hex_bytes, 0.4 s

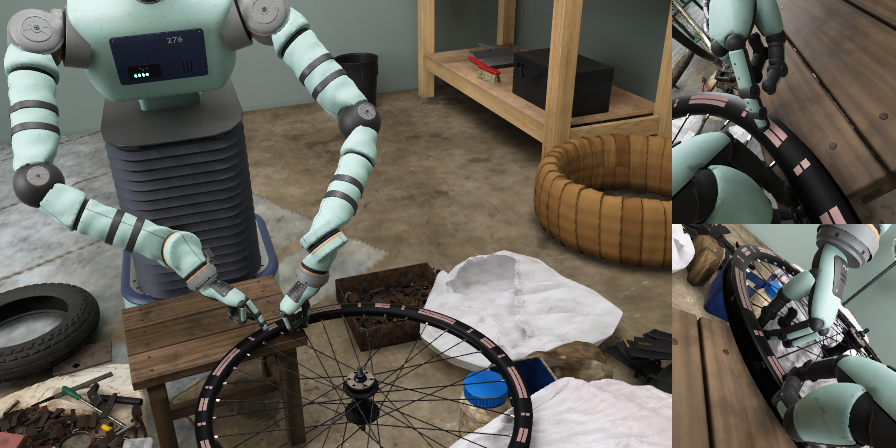R -247 797 1123, 10 99 -5, 88 -11 -46, 0, tips 28 65 79, 24 93 102, 5 34 54. L -123 804 1130, 15 96 22, 81 -25 53, 0, tips 12 -34 104, 14 -46 105, 6 -36 62. Camera 1116, -3 45 89, 100 6 0

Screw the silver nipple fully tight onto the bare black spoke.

800800800800800800FFF8008008008008008008008008007F47F98036FD7BF7F1FF47FE81C8158007F08118007FF7D3
